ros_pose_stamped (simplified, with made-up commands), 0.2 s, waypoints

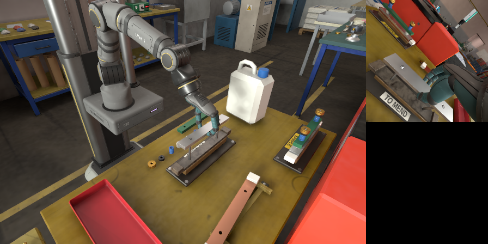R 582 -10 117, 0 0 -100, 100 0 0, 24, tips 12 21 104, 19 58 105, 5 58 105. Base. Camera 871 -406 497, -56 58 -59, 72 69 0
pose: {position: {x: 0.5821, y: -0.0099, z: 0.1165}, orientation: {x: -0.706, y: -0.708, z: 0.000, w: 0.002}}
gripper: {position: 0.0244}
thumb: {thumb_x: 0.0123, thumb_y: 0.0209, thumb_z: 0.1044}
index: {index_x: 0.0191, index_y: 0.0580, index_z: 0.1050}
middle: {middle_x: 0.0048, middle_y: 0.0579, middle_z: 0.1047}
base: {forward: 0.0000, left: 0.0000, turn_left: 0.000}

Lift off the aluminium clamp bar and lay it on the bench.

pose: {position: {x: 0.5820, y: -0.0097, z: 0.1204}, orientation: {x: -0.706, y: -0.708, z: -0.001, w: 0.002}}
gripper: {position: 0.0098}
thumb: {thumb_x: 0.0149, thumb_y: 0.0458, thumb_z: 0.0955}
index: {index_x: 0.0179, index_y: 0.0451, index_z: 0.1012}
middle: {middle_x: 0.0045, middle_y: 0.0467, middle_z: 0.1002}
